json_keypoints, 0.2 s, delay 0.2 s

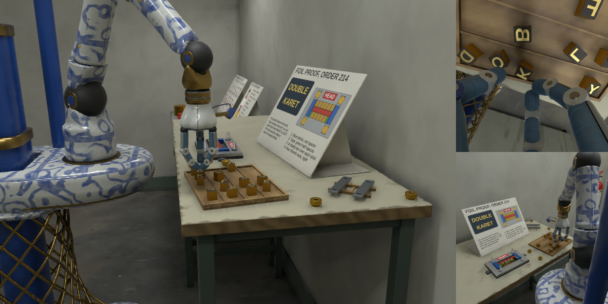R 354 -221 67, 0 1 -100, -11 -99 -1, 23, tips 0 -42 146, 7 4 147, -8 4 147. Base. Camera 291 -1189 359, 13 96 -26, 99 -14 -2
{"arm": {"points": [354.4, -222.8, 186.7, 356.2, -199.5, 67.0, 351.4, -242.6, 66.4], "thumb": [0.0, -41.8, 146.0], "index": [7.3, 4.4, 147.0], "middle": [-7.6, 4.4, 147.0]}, "base": [0.0, 0.0, 0.000]}

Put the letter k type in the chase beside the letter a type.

{"arm": {"points": [354.8, -221.7, 177.9, 356.6, -200.2, 57.9, 351.8, -242.6, 57.8], "thumb": [0.0, -42.2, 146.2], "index": [6.7, 4.3, 146.8], "middle": [-6.9, 4.1, 146.8]}, "base": [-0.1, 0.1, 0.000]}
